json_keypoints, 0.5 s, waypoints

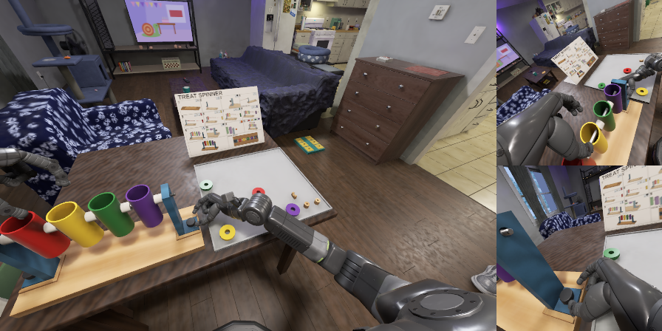R 481 -8 51, -1 82 -58, 100 2 0, 20, tips 15 22 124, 15 70 125, 6 43 74, -10 40 66, -22 39 60. L 465 254 293, -10 -22 -97, -82 57 -5, 60, tips 15 -9 125, 24 -84 126, 6 -85 126, -10 -40 66, -22 -39 60. Base. Head -21 37. Camera 120 -31 579, 69 -29 -67, -36 -93 4
{"right": {"points": [482.2, -106.3, 120.6, 461.0, -8.8, 51.1, 500.9, -8.2, 51.2], "thumb": [15.1, 21.7, 124.2], "index": [15.3, 70.0, 124.8], "middle": [5.9, 43.1, 74.3], "ring": [-10.0, 39.9, 65.8], "little": [-21.6, 38.7, 59.7]}, "left": {"points": [477.1, 280.4, 409.7, 432.3, 276.8, 291.3, 498.5, 231.1, 295.1], "thumb": [15.0, -8.6, 124.6], "index": [24.0, -83.7, 125.6], "middle": [6.3, -84.5, 125.9], "ring": [-10.2, -40.1, 65.9], "little": [-21.7, -39.0, 59.8]}, "base": [0.0, 0.0, 0.000], "head": [-0.374, 0.641]}

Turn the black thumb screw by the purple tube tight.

{"right": {"points": [487.4, -104.7, 121.2, 466.2, -7.1, 51.6, 506.1, -6.6, 51.7], "thumb": [15.3, 22.0, 124.3], "index": [15.4, 71.8, 124.9], "middle": [5.8, 43.4, 73.8], "ring": [-10.1, 40.0, 65.6], "little": [-20.9, 39.4, 58.8]}, "left": {"points": [477.8, 281.0, 409.1, 432.9, 277.3, 290.9, 499.1, 231.6, 294.6], "thumb": [14.8, -8.8, 124.6], "index": [24.0, -83.9, 125.6], "middle": [6.3, -84.7, 126.0], "ring": [-10.2, -40.1, 65.5], "little": [-21.5, -39.0, 60.0]}, "base": [-0.1, 0.0, 0.000], "head": [-0.373, 0.641]}
